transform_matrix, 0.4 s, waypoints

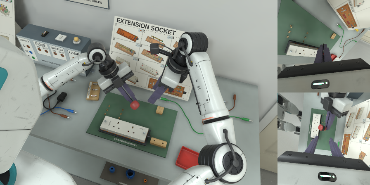R 531 -187 212, -2 32 -95, 100 5 0, 50. L 547 -105 99, 2 -54 -84, 68 -61 41, 5. Camera 51 -293 821, 59 21 -78, 36 -93 3
right matrix: -0.047 0.999 -0.018 0.531 0.945 0.050 0.323 -0.187 0.324 -0.001 -0.946 0.212; gripper: 0.050
left matrix: 0.733 0.680 0.022 0.547 0.581 -0.608 -0.541 -0.105 -0.355 0.409 -0.841 0.099; gripper: 0.005

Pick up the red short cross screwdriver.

right matrix: -0.049 0.999 -0.018 0.529 0.945 0.052 0.323 -0.160 0.323 -0.001 -0.946 0.211
left matrix: 0.110 0.993 0.029 0.530 0.834 -0.077 -0.546 -0.109 -0.540 0.084 -0.837 0.106; gripper: 0.000
